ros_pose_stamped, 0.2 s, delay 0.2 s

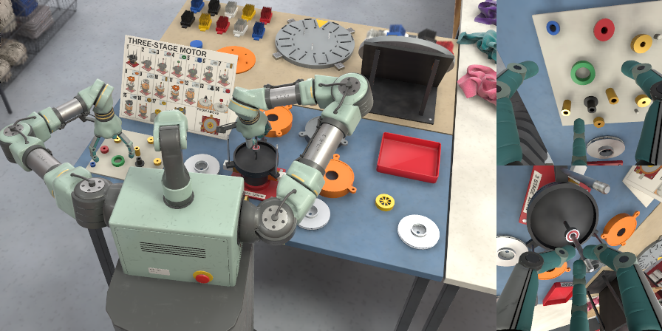R 464 -117 1023, 40 -6 -91, 90 -14 41, 12, tips 0 -14 147, 13 7 146, -12 7 147. L 490 360 877, 0 0 -100, 96 28 0, 114, tips 0 66 146, 56 -32 147, -56 -32 147. Base. Camera -742 -261 2211, 67 9 -74, 13 -99 0
right_pose: {position: {x: 0.4643, y: -0.1165, z: 1.0233}, orientation: {x: 0.742, y: 0.637, z: 0.136, w: 0.158}}
right_gripper: {position: 0.0124}
right_thumb: {thumb_x: 0.0000, thumb_y: -0.0144, thumb_z: 0.1466}
right_index: {index_x: 0.0126, index_y: 0.0070, index_z: 0.1465}
right_middle: {middle_x: -0.0119, middle_y: 0.0071, middle_z: 0.1466}
left_pose: {position: {x: 0.4903, y: 0.3604, z: 0.8766}, orientation: {x: -0.600, y: -0.800, z: 0.002, w: 0.001}}
left_gripper: {position: 0.1139}
left_thumb: {thumb_x: 0.0000, thumb_y: 0.0659, thumb_z: 0.1464}
left_index: {index_x: 0.0557, index_y: -0.0323, index_z: 0.1466}
left_middle: {middle_x: -0.0558, middle_y: -0.0323, middle_z: 0.1466}
base: {forward: 0.0000, left: 0.0000, turn_left: 0.000}

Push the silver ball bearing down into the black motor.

right_pose: {position: {x: 0.4648, y: -0.1166, z: 0.9682}, orientation: {x: 0.741, y: 0.638, z: 0.136, w: 0.158}}
right_gripper: {position: 0.0123}
right_thumb: {thumb_x: 0.0000, thumb_y: -0.0145, thumb_z: 0.1466}
right_index: {index_x: 0.0121, index_y: 0.0074, index_z: 0.1467}
right_middle: {middle_x: -0.0122, middle_y: 0.0074, middle_z: 0.1467}
left_pose: {position: {x: 0.4903, y: 0.3603, z: 0.8766}, orientation: {x: -0.600, y: -0.800, z: 0.002, w: 0.001}}
left_gripper: {position: 0.0854}
left_thumb: {thumb_x: 0.0000, thumb_y: 0.0551, thumb_z: 0.1465}
left_index: {index_x: 0.0403, index_y: -0.0231, index_z: 0.1468}
left_middle: {middle_x: -0.0403, middle_y: -0.0231, middle_z: 0.1468}
base: {forward: 0.0000, left: -0.0002, turn_left: 0.000}
